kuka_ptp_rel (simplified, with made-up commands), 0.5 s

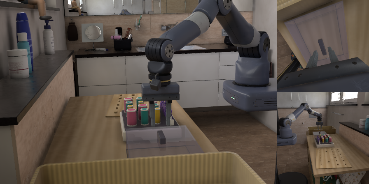R joints -41 66 43 0 71 -48, 538 408 924, 0 0 -100, 100 -2 0, 36. Torso joints 555. Base. Camera 700 1390 1256, -9 -97 -23, -99 10 -3

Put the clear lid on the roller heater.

PTP_REL {A1 -0.04, A2 0.11, A3 1.12, A4 -0.01, A5 -1.23, A6 0.05}
